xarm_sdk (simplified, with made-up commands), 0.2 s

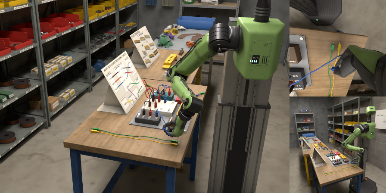R 116 -388 881, -49 -78 -38, 38 20 -90, 2, tips 14 34 125, 16 57 126, 7 45 63, -10 43 56. Base. Camera 1561 -299 1676, -91 -12 -40, -14 99 1
arm.set_servo_cartesian([116.3, -387.8, 881.4, -113.1, 11.6, 142.8])
arm.set_gripper_position(17)
arm.move_thumb(13.6, 34.3, 124.6)
arm.move_index(15.9, 57.1, 125.7)
arm.move_middle(6.8, 45.2, 63.0)
arm.move_ring(-10.4, 42.7, 56.2)
base.move(0.0, 0.0, 0.0)

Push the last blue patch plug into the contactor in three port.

arm.set_servo_cartesian([120.7, -367.8, 889.3, -117.4, 15.5, 135.3])
arm.set_gripper_position(1)
arm.move_thumb(15.9, 46.5, 121.1)
arm.move_index(17.6, 45.9, 121.7)
arm.move_ring(-10.4, 42.7, 56.1)
base.move(0.2, 0.0, 0.0)
